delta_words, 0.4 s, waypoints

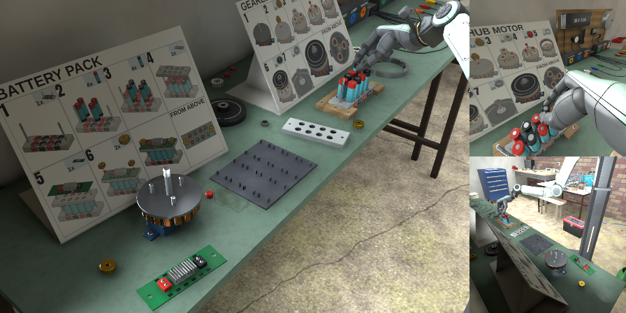R 334 555 1163, -64 77 1, 0 -1 100, 6, tips 20 39 148, 21 73 150, 8 54 76, -13 51 68. Base. Camera 642, -1 60 80, 100 1 0

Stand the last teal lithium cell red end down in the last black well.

R right 1 down 5 tipaway 0 close 6t501513497i502487496m500500500r500500500 B500500500
